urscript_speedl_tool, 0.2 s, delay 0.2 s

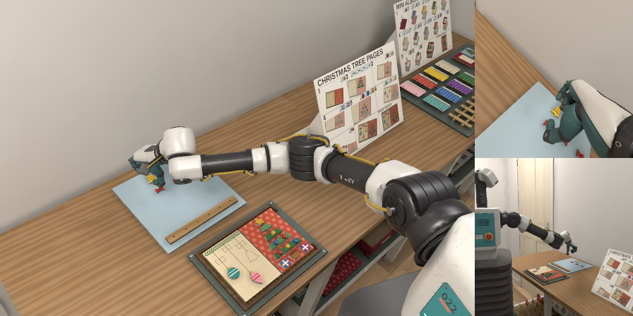R -167 937 826, 0 100 -1, -80 0 60, 28, tips 16 17 107, 16 76 108, 6 44 74, -10 40 66, -22 39 59. Base. Camera 1008, 6 71 70, 100 -9 0

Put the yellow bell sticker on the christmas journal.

speedl(in_tool([-0.056, 0.048, 0.085, -0.02, 0.00, 0.21]), a=5)
rq_move(180)
set_thumb([0.000, 0.000, 0.000])
set_index([0.000, 0.000, 0.000])
set_middle([0.000, 0.000, 0.000])
set_ring([0.000, 0.000, 0.000])
set_little([0.000, 0.000, 0.000])
set_base([0.000, 0.000, 0.00])
